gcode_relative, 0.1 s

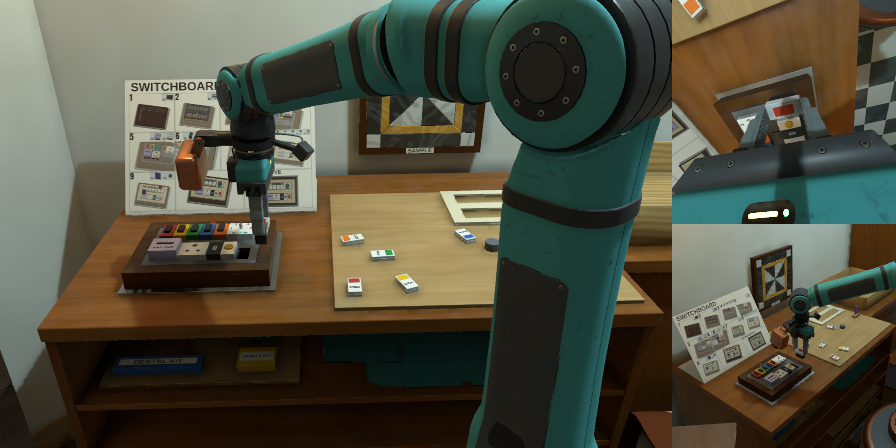R 455 380 889, 0 0 -100, -100 -10 0, 44. Camera -379 145 1318, 88 11 -46, 12 -99 -1

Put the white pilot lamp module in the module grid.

G91 G1 X-0.6 Y4.3 Z-5.1 A0.0 B0.0 C0.0 S34.0
